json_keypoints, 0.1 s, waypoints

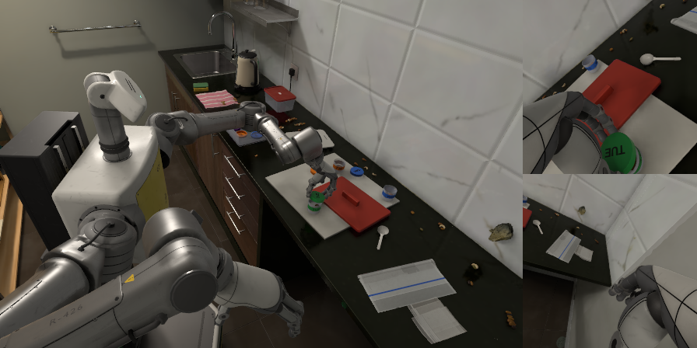R 402 -380 316, 0 0 -100, 100 0 0, 104, tips 9 -10 133, 25 112 135, 6 113 135, -11 113 131. L 625 203 86, -19 -8 -98, -92 -34 20, 49, tips 13 -15 134, 26 -81 135, 6 -80 135, -11 -46 60. Base. Camera 389 -676 855, 3 79 -61, 100 0 4
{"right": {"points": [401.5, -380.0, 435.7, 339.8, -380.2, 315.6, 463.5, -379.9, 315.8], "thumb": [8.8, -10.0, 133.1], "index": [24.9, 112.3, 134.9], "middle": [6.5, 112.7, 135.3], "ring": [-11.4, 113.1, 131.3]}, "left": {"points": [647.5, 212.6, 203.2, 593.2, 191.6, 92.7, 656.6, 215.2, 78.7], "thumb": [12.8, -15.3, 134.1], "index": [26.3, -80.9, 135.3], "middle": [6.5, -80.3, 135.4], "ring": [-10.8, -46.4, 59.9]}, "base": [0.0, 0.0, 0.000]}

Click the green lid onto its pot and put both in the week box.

{"right": {"points": [402.1, -380.5, 435.3, 340.2, -380.6, 315.3, 463.9, -380.6, 315.3], "index": [24.9, 112.2, 134.9]}, "left": {"points": [648.1, 214.0, 202.4, 600.7, 195.6, 90.4, 650.2, 214.0, 79.4], "thumb": [13.7, -28.6, 132.4], "index": [25.4, -74.2, 134.3], "middle": [6.4, -76.0, 134.7], "ring": [-10.8, -46.2, 60.2]}, "base": [-0.1, -0.1, 0.000]}
